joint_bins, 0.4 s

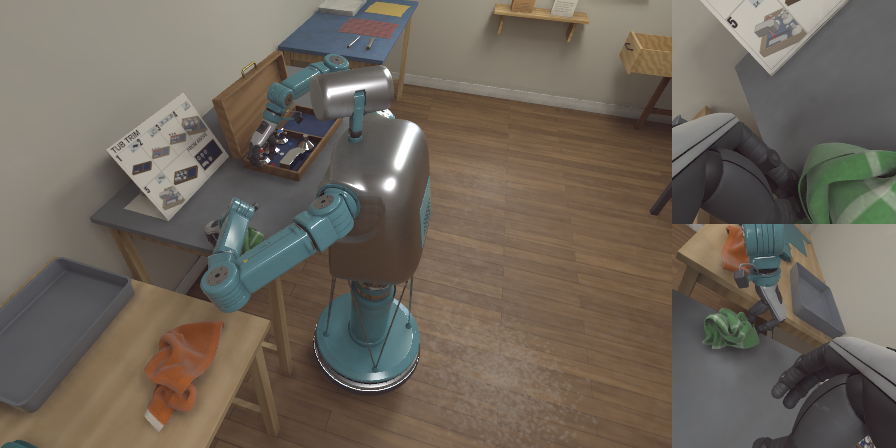R joints 119 47 -94 123 96 -55 13, 438 -79 1003, 0 -1 -100, 43 90 0, 40, tips 15 19 124, 24 74 125, 7 74 125. L joints 78 55 -83 129 36 -79 77, 481 197 837, 0 0 -100, -100 1 0, 0, tips 14 -34 124, 23 -46 124, 7 -48 125. Torso joints 225. Base. Camera -146 954 1824, 22 -69 -69, -95 -31 1

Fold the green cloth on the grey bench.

128 128 128 128 128 128 128 107 128 128 128 128 128 128 128 128 128 153 126 137 139 158 108 127 0 128 127 128 128 128 128 127 129 128 128 128 128 128
